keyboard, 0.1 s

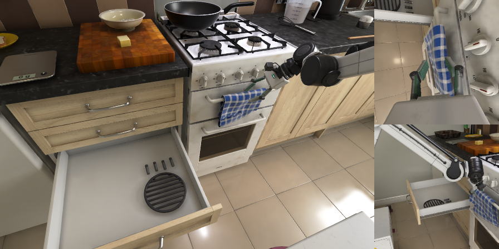R 290 476 693, -59 79 18, -30 -42 85, 46. Camera 1258, 2 69 72, 100 -3 0

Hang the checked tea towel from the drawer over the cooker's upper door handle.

-
